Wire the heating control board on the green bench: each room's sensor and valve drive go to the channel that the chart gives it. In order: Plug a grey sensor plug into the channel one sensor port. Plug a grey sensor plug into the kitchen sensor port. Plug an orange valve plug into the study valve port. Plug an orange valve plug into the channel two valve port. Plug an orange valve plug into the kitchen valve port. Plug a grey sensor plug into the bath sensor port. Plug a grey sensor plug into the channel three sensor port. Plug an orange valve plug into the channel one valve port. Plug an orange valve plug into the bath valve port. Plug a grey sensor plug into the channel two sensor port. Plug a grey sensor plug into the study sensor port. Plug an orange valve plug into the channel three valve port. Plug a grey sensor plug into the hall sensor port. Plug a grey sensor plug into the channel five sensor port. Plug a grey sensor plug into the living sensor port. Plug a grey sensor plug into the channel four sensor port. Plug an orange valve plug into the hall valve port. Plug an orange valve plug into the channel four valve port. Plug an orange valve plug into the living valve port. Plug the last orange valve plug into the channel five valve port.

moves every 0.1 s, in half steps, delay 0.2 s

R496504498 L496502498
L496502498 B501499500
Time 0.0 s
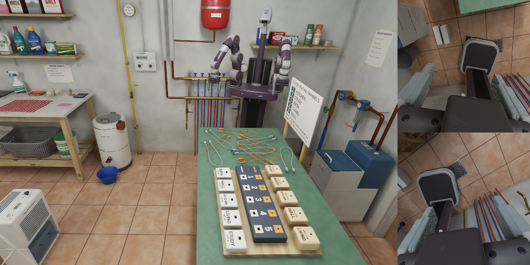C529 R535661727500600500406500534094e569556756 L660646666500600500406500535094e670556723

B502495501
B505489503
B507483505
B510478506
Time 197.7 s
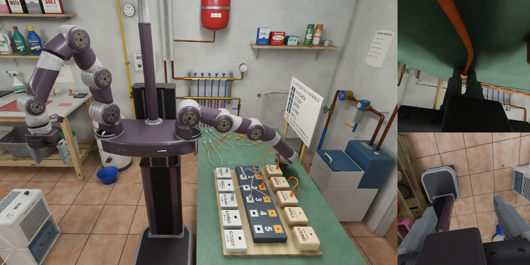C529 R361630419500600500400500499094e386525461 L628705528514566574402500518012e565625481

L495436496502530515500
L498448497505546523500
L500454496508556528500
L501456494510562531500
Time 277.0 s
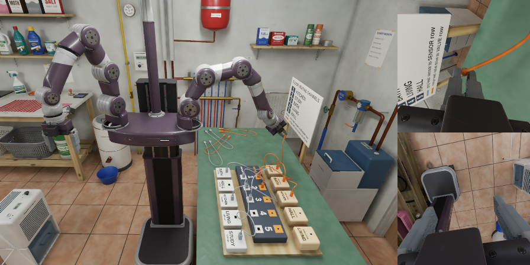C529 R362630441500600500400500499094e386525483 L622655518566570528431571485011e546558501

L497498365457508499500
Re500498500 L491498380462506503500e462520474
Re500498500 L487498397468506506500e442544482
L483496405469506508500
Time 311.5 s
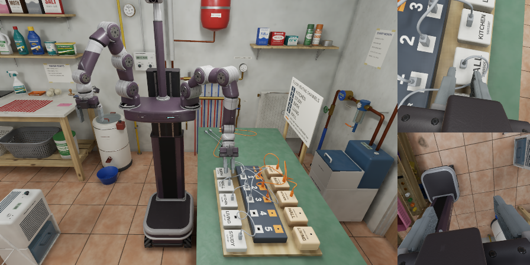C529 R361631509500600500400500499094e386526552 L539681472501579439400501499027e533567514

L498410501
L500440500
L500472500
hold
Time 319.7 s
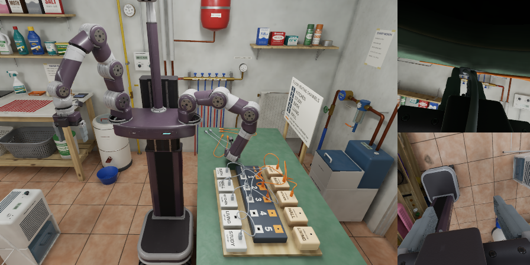C529 R361631460500600500400500499094e386526503 L555702549514548586401500516015e562607494

L499392491486492478500
L500384488481488470500
L503382475478486464500
L502388451475484464500
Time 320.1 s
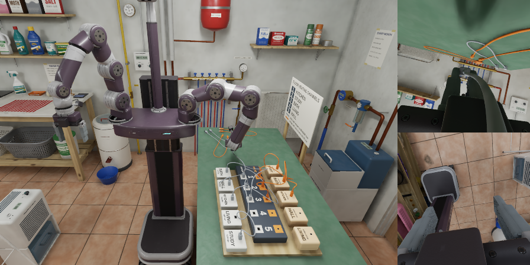C529 R361631460500600500400500499094e386526503 L555683547516553583401510513015e560585494

L500412422473484465500
L502446395471482466500
L504476375471480466500
L506494366468480468500
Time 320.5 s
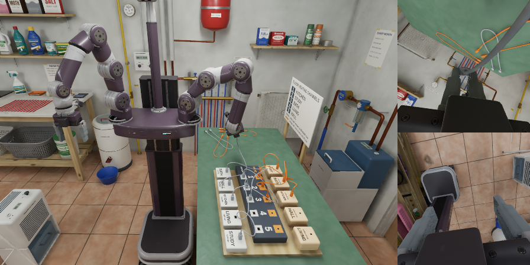C529 R361631461500600500400500499094e386526503 L556661537524563574407536499015e544555492

L507502365467480471500
L506504364466480472500
L505504365466480472500
L505502365464478473500
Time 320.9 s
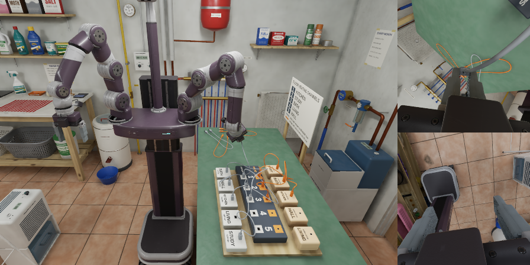C529 R361631460500600500400500499094e386526503 L556657513529570565418553480015e531548480

L505502365463478476500
L505502365463478476500
L505502365462476477500
L504502363463476478500
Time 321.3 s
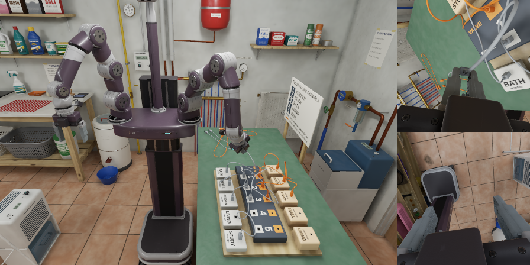C529 R361631460500600500400500499094e386526503 L557658482536578551437560451015e522548471

L503502366462476481500
L505500365461476482500
L504500363459476483500
L504500363460476485500
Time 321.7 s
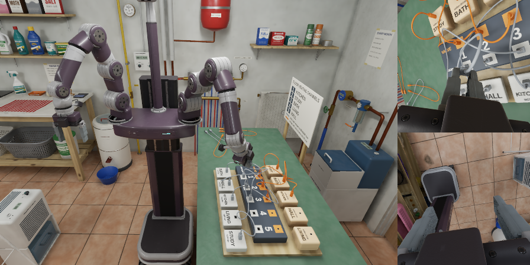C529 R361631460500600500400500499094e386526503 L558659457540583539454555430015e517552463

L502500364460474485500
L503504366459474488500
L502522371458476489500
L503548385459476491500
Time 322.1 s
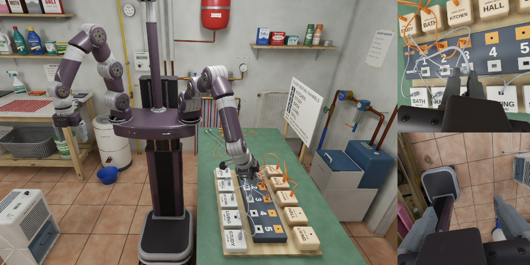C529 R361631460500600500400500499094e386526503 L559659428544587524475537411015e514558456

L503568411462478493500
L500580441469484496500
L500580467479490497500
L498574482
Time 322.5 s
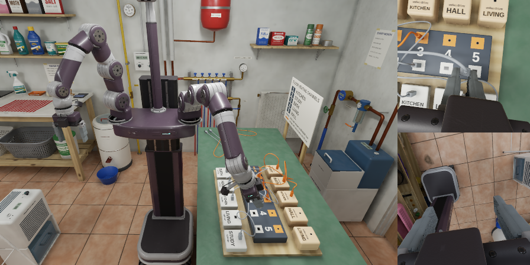C529 R361631460500600500400500499094e386526503 L559668401547588507497509400015e514573447

L499556491
L498528497
hold
hold
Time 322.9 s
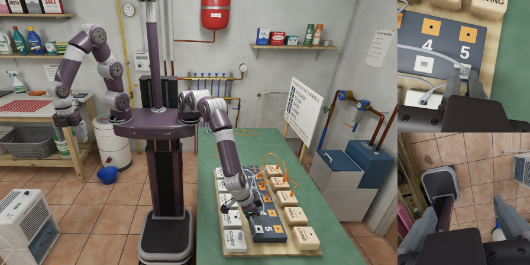C529 R361631460500600500400500499094e386526503 L559682396548588502502501400015e514586443

hold
L499500503
L499504503499500498500
L499508503498500497500
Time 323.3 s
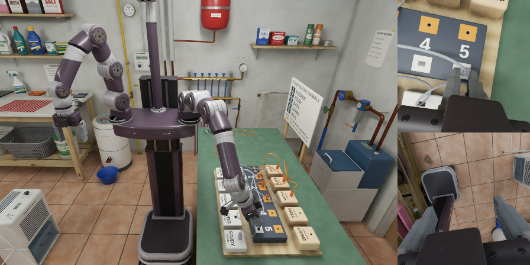C529 R361631460500600500400500499094e386526503 L559684396548587501502500400015e514586443

L499510503498500497500
L500510504498500497500
L499508506498500497500
L499506506
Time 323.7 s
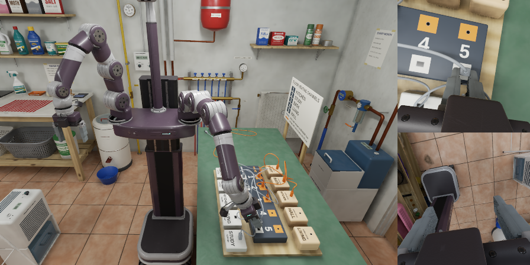C529 R361631460500600500400500499094e386526503 L559687396550587500502499400015e514588443

L499506503
L501508502
L501508502
L498508501
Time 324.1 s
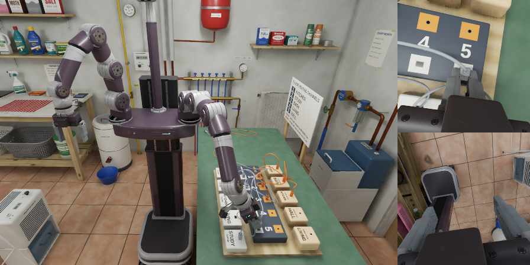C529 R361631460500600500400500499094e386526503 L559689396551586500502499400015e514589442

L498510501
L499512503
L499514503
L499512503
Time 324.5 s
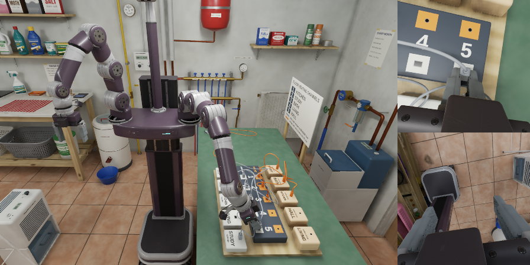C529 R361631460500600500400500499094e386526503 L559690396552586500502499400015e514591442

L499514503
L499516503
L498518504
L499522506
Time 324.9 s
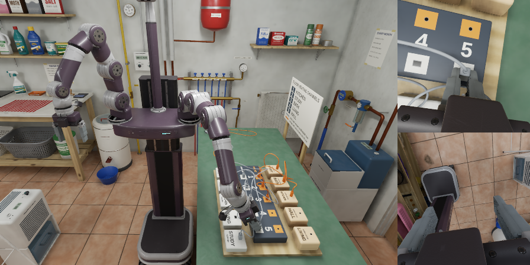C529 R361631460500600500400500499094e386526503 L559691396552585500502498400015e514592442

L499520506
hold
hold
hold
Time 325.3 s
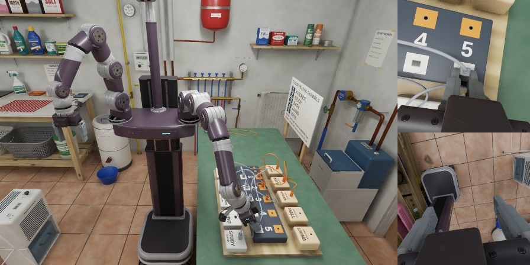C529 R361631460500600500400500499094e386526503 L559692396553585499502498400015e514593442

L499508503
L499502503500500504512
L499500503
hold
hold
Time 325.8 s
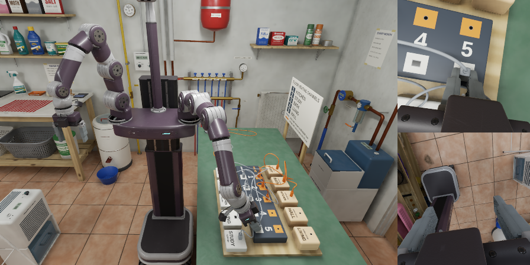C529 R361631460500600500400500499094e386526503 L559692396552585500502498400015e514593442

L498492504
L486476504
L473454503
L469422503
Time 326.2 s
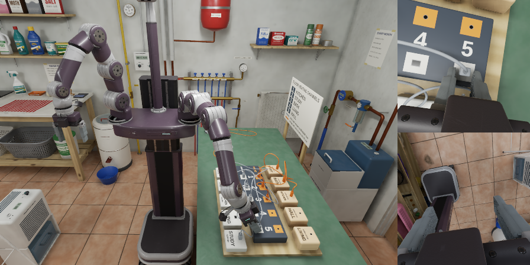C529 R361631460500600500400500499094e386526503 L559692396551586500502498400027e514592442

L473396503
L482386505
L492392505
L498408504
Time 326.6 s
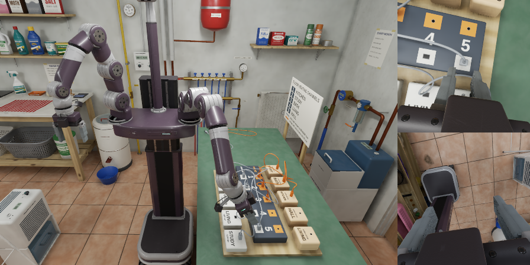C529 R361631460500600500400500499094e386526503 L554681396551586499502498400027e510578444

L499426503
L499456503
hold
hold
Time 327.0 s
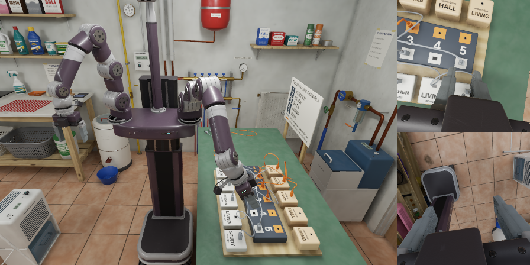C529 R361631460500600500400500499094e386526503 L553658397551586499502498400027e508565449

hold
hold
hold
B496500500
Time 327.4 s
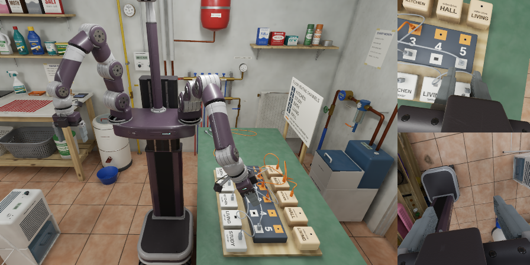C529 R361631460500600500400500499094e386526503 L553656397551586500502498400027e508564450

B488500500
B479500500
B470500500
B462500500
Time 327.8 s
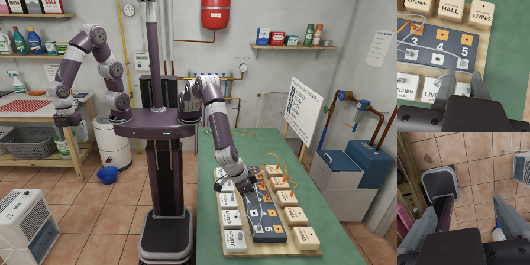C529 R361631462500600501400500499094e386526505 L553657399551586500502499400027e508564452

B454500500
B448500500
B442500500
B437500500
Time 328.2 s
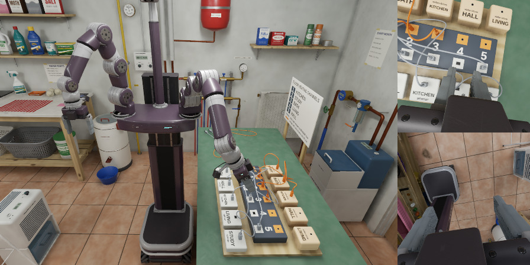C529 R361631478500600500400500499094e386526521 L553656415551586500502498400027e508563468

B433500500
B430501499
B429501499
B428500500
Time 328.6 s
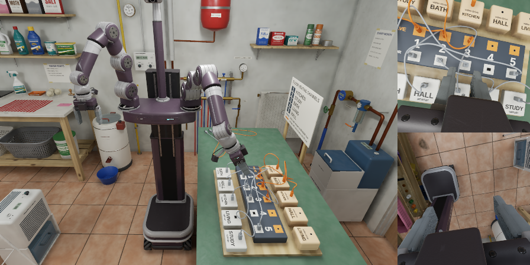C529 R361631507500600500400500499094e386526547 L553656444551586500502498400027e508564494

B428500500
B430500500
B433500500
B437500500
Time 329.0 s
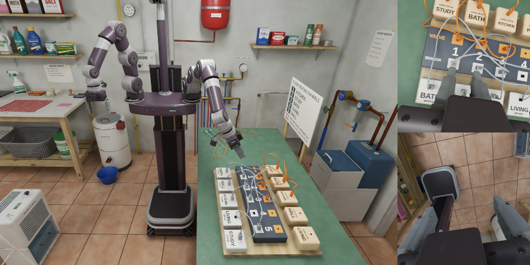C529 R361631534500600500400500499094e386526577 L553656471551586500502498400027e508564524

B442500500
B448500500
B455500500
B462500500
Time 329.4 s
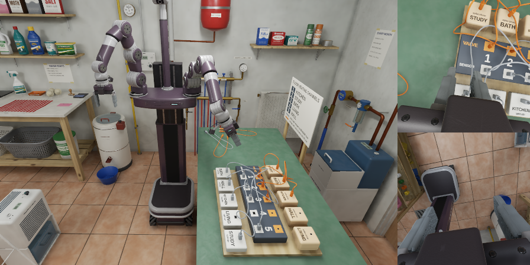C529 R361631562500600500400500499094e386526604 L553656498551586499502498400027e508564550

B471500500
B479500500
B488500500
hold
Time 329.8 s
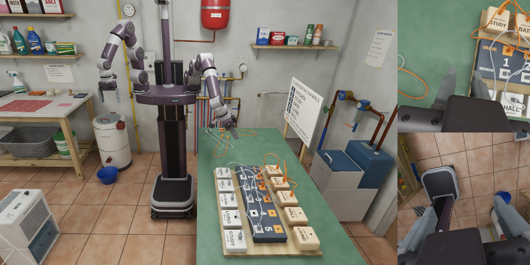C529 R361630579500600500400500499094e386526621 L553656515551586499502498400027e508564567

hold
hold
hold
hold
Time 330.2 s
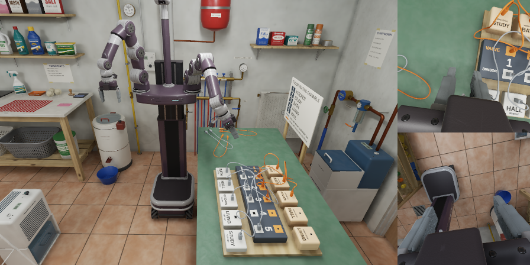C529 R361631581500600500400500499094e386526624 L553656517551586499502498400027e508564570

hold
hold
hold
hold
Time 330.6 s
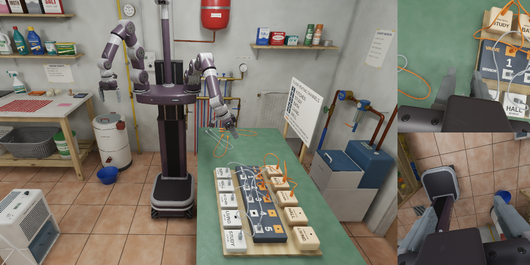C529 R361631581500600500400500499094e386526624 L553656518551586499502498400027e508564570

L478504521500504500495
L457512544501508502500
L440520562501512502500
L431534567501516502500
